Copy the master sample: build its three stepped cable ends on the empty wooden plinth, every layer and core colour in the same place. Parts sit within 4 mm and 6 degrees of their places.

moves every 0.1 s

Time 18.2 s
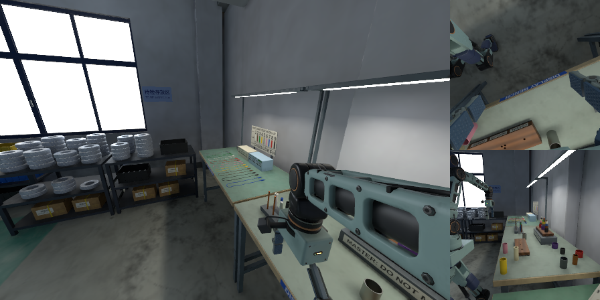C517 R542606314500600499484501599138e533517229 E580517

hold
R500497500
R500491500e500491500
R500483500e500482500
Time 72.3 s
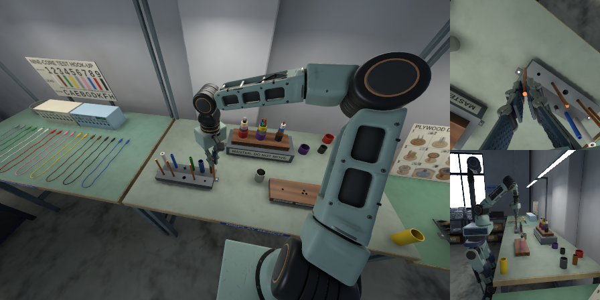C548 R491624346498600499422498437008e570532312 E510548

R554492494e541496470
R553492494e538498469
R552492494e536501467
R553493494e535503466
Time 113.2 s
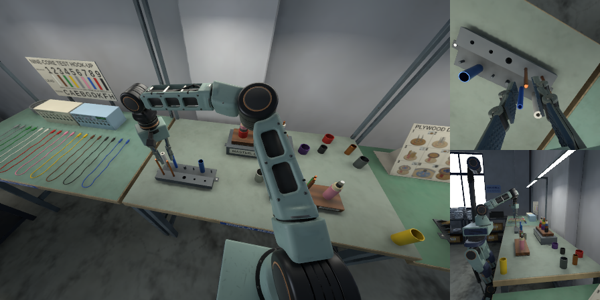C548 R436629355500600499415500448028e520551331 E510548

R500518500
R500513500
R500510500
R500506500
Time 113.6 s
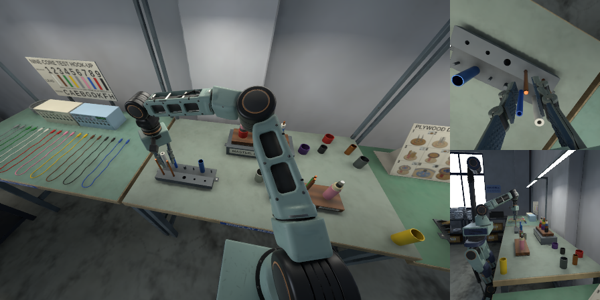C548 R436635355500600499415500448028e520554332 E510548

hold
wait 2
R500500500500500500472
hold
hold
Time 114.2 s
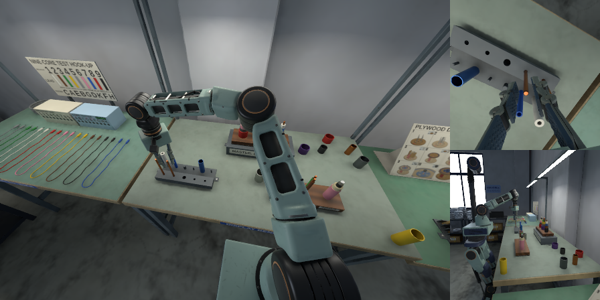C548 R436635354500600499415499448021e520554332 E510548

hold
hold
hold
R500492500
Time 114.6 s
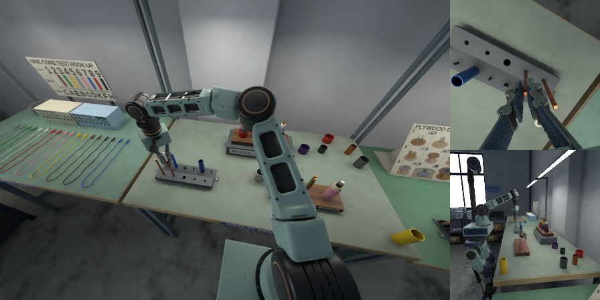C548 R436635354500600499415500448008e520554332 E510548

R501480501
R510471499e510488497
R525470496500499500500
R539474495
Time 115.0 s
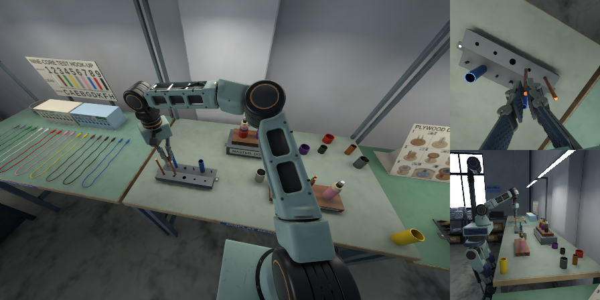C548 R441625354500600499415500447008e526549331 E510548

R547482493499498500500e546482494
R551487492499497499500e549486493
R552489492499497499500e548487489
R552489492499497499500e548487486
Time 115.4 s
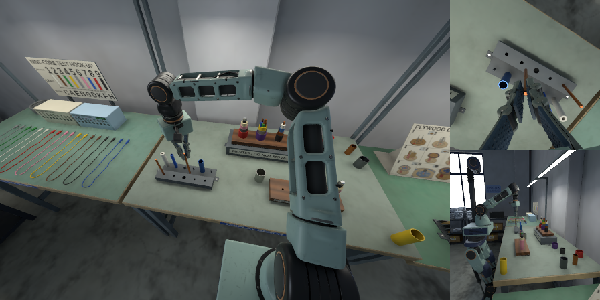C548 R462618351499600500417499444008e547541326 E510548

R552489492499497499500e547490484
R552489493499497499500e546492481
R552489492499497499500e546494479
R552488492499497499500e545496477
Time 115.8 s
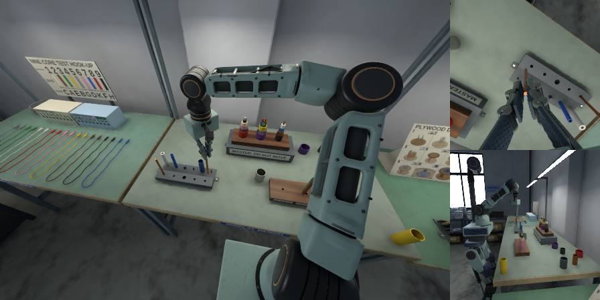C548 R485613347499600500420499441008e568537318 E510548

R552489492499497499500e543499475
R552489492499497499500e543501473
R552489492499497499500e541503472
R552489493499497499500e539506470
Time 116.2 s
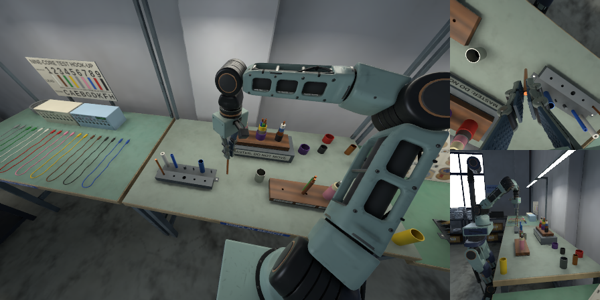C548 R507608343499600500422499437008e587537306 E510548

R552489493499497499500e537508469
R551489492499497499500e535510468
R551489492500497500500e532511467
R552489493500497500500e530513467
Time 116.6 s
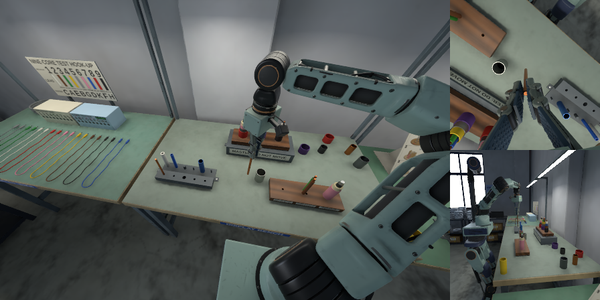C548 R530602339498600500425499434008e603542291 E510548

R553488493499497499500e527514468
R552489493499497499500e520506463
R551489493499497499500e514496457
R551489492500497499500e508490454
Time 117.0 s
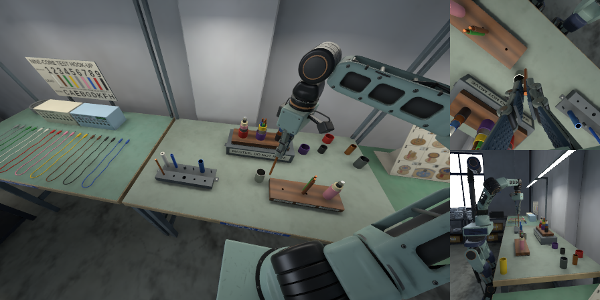C548 R552598336498600500428498430008e612545274 E510548

R552489492500497499500e503488454
R552489492500497499500e500490458
R551489493500497499500e497489463
R551491493500497499500e494488466
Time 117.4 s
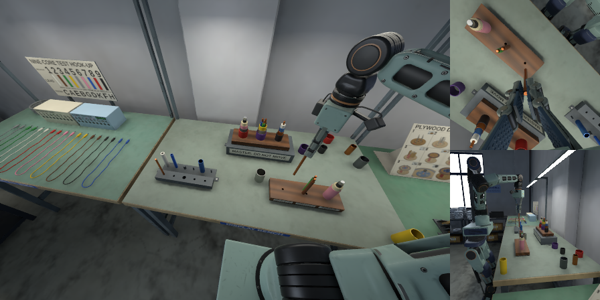C548 R575593332498600500432499427008e613541255 E510548

R551493492500497499500e495492471
R546496493e499500480
R538498495500499499500e497496485
R524500497e493491490
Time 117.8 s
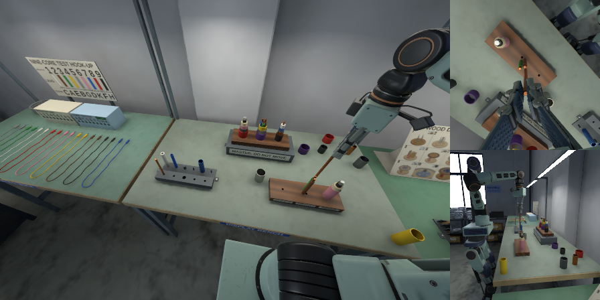C548 R594591329498600500434499425008e611539245 E510548

R510500498e495493495
Re498498499
hold
hold
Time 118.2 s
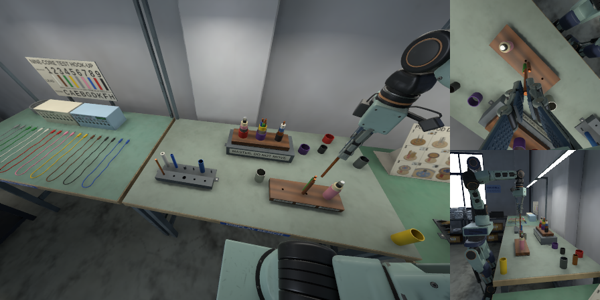C548 R597591329499600500434500425008e610537243 E510548

R500511501
R500524501
R500531500
R499531500
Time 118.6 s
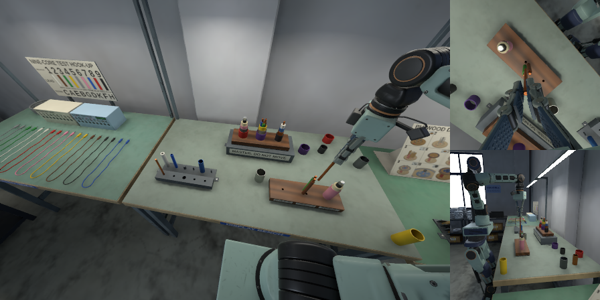C548 R597598329499600500434500425008e612540243 E510548

R499531500
R500532500e509514500
R500532500
R500531500
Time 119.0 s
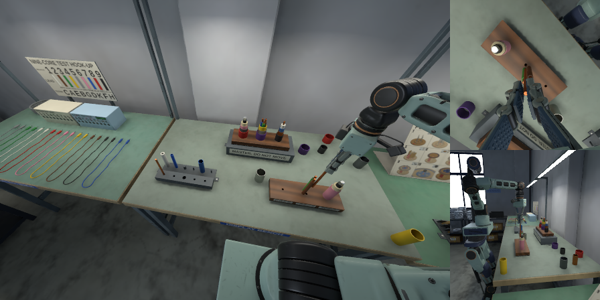C548 R597614329499600500434499425008e615545243 E510548

R500530499
R500527500
R500521500e506511502
R500513500e504509501
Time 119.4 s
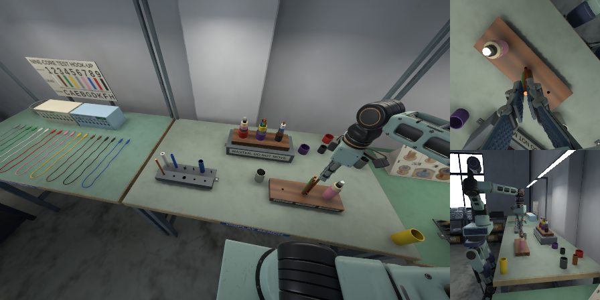C548 R597626329499600500434499425008e618549244 E510548

R500509500
R500508500
R500508500
R500507500
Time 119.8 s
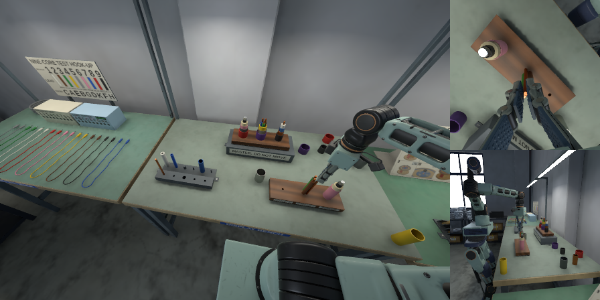C548 R597630329499600500434500425008e618551244 E510548

hold
hold
R500500500
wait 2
R500503500
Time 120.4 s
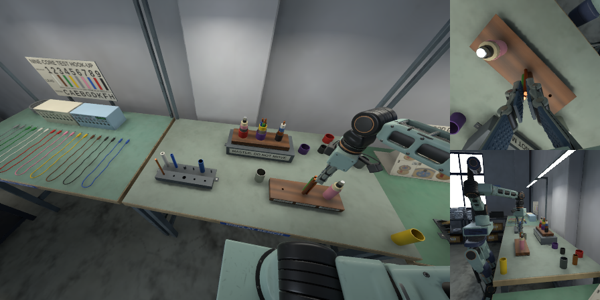C548 R597631329499600500434500425008e618551244 E510548

R500507500
R500508500
R500507500500500500514
hold
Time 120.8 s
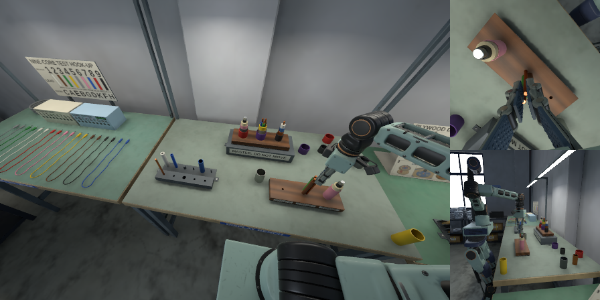C548 R597634329499600500434500425009e619552245 E510548

hold
hold
hold
hold
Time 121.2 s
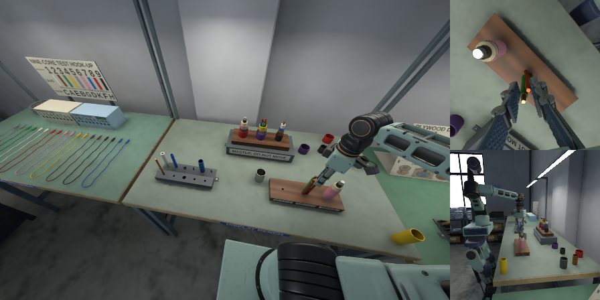C548 R597634329499600500434500425022e619552245 E510548

R499487500500500500511
R495474501e496490499
R481473505e495488508
R465480510e493485518
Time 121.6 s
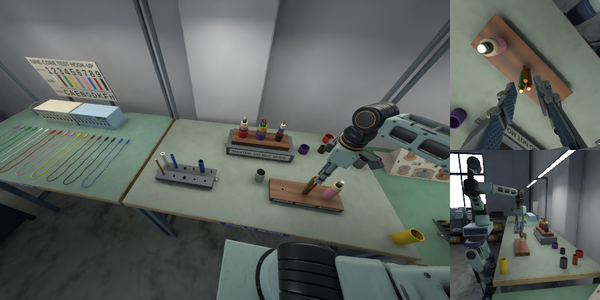C548 R593626330499600501434500425033e617549246 E510548

R453490512e492485527
R449497513e492487532
R449501513500501501500e491489535
R448502514e489489537
